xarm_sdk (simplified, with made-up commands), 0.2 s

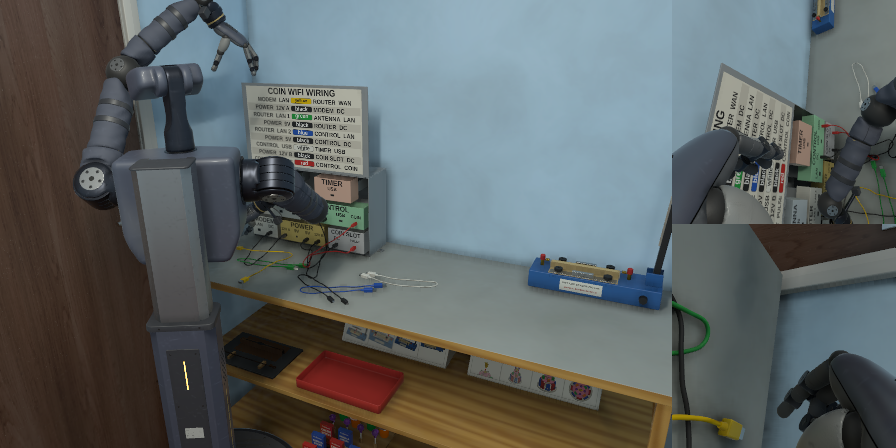R 648 -24 832, 52 28 -81, -48 88 0, 18, tips 15 24 125, 15 70 126, 6 43 74, -10 40 66, -21 39 60. L 423 -93 1450, 15 16 -97, -13 98 15, 96, tips 15 12 123, 21 -106 124, 4 -106 125, -13 -107 122, -28 -104 102. Base. Camera -1350 -373 1599, 94 -1 -35, -2 -100 -3
right.set_servo_cartesian([648.0, -24.1, 832.4, 179.9, 36.3, -151.6])
right.set_gripper_position(155)
right.move_thumb(15.1, 23.8, 124.6)
right.move_index(14.9, 69.6, 125.8)
right.move_middle(6.1, 43.0, 74.0)
right.move_ring(-9.6, 40.0, 66.3)
right.move_little(-21.5, 38.9, 60.0)
left.set_servo_cartesian([423.1, -93.3, 1450.2, 171.5, 9.9, -174.1])
left.set_gripper_position(850)
left.move_thumb(15.1, 12.0, 123.1)
left.move_index(21.1, -105.7, 124.2)
left.move_middle(4.0, -106.2, 125.3)
left.move_ring(-12.5, -106.9, 121.6)
left.move_little(-28.1, -104.4, 102.2)
base.move(0.0, 0.0, 0.0)

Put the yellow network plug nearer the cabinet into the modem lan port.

right.set_servo_cartesian([650.5, -23.6, 807.3, 179.8, 36.8, -151.7])
right.set_gripper_position(156)
right.move_thumb(15.3, 24.3, 124.9)
right.move_index(14.7, 69.3, 125.8)
right.move_middle(6.1, 43.2, 74.3)
right.move_ring(-9.7, 40.0, 66.3)
right.move_little(-21.3, 38.9, 60.1)
left.set_servo_cartesian([423.1, -93.5, 1450.2, 171.5, 9.9, -174.1])
left.move_thumb(15.0, 12.0, 123.1)
left.move_index(21.1, -105.6, 124.2)
base.move(0.1, 0.0, 0.0)
